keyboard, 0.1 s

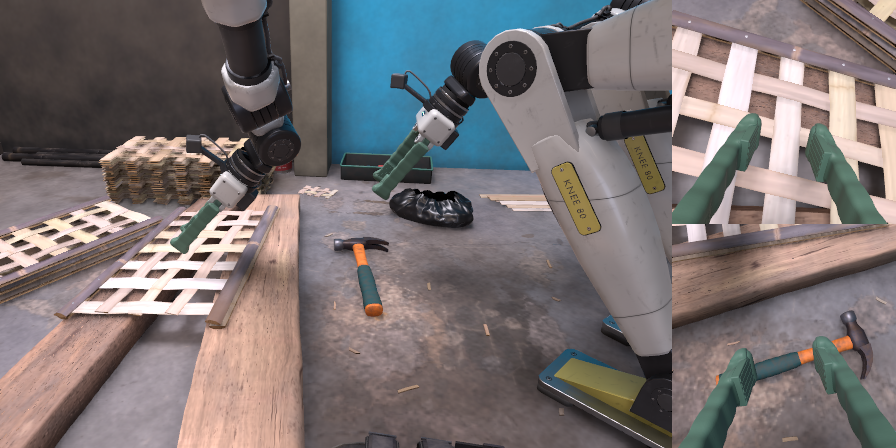R 89 327 880, -58 81 8, 9 -3 100, 50. L -266 413 828, -66 75 3, 4 0 100, 40. Camera 535, 0 42 91, 100 0 0

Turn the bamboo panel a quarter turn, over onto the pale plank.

L> d1 f9 w2
